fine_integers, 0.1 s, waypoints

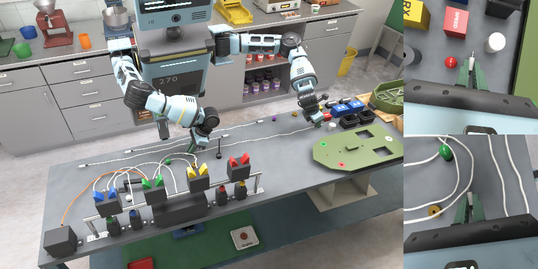R 460 -48 15, -2 -49 -87, -100 4 0, 10. L 486 611 15, 3 49 -87, 100 -4 1, 9. Base. Camera 1312 -229 952, -70 20 -69, 30 95 -3
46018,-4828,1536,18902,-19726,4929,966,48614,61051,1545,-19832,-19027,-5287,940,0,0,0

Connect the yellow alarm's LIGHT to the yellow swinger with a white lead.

46151,-4675,5641,18904,-19724,4922,15,48664,60933,5745,-19697,-19192,-5208,2,68,-25,-2
